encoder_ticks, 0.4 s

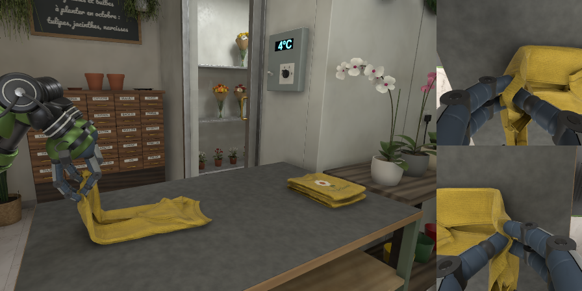R joints -26 4 133 -8 -95 -163, 449 -45 930, 2 11 -99, -99 -13 -3, 0, tips 0 -9 145, 12 3 147, -12 4 146. L joints -24 2 136 -11 -96 -160, 442 73 930, 3 -10 -99, 100 -1 3, 0, tips 0 9 144, 12 -4 146, -12 -5 146. Torso joints 555. Base. Camera 571 -671 1166, 31 93 -22, 95 -32 1
1752,2096,3559,1957,962,193,0,0,-9,145,12,3,147,-12,4,146,1779,2070,3591,1923,951,225,0,0,9,144,12,-4,146,-12,-5,146,555,0,0,2048

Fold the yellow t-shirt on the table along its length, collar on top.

1789,2211,3496,1986,888,170,0,0,14,132,12,-16,136,-12,-13,137,1817,2188,3530,1948,875,199,0,0,-12,132,12,14,136,-12,13,137,555,0,0,2048
